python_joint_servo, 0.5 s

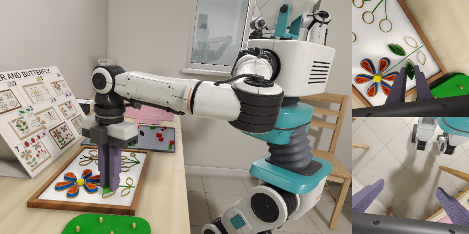R joints -16 138 44 123 -41 80 -125, 312 -203 273, 0 0 -100, 0 100 0, 128. L joints 106 129 -103 103 -100 92 -92, 141 638 39, 0 0 -100, -92 -39 0, 19. Torso joints 320. Base. Camera -318 856 370, 71 -65 -28, -65 -75 9
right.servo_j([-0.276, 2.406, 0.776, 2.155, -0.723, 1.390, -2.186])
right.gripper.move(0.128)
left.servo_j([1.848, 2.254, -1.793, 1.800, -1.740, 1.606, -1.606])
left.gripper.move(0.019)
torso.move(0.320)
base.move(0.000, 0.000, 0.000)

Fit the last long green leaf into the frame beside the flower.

right.servo_j([-0.277, 2.409, 0.777, 2.153, -0.722, 1.390, -2.186])
left.servo_j([1.847, 2.254, -1.836, 1.791, -1.749, 1.561, -1.609])
left.gripper.move(0.014)
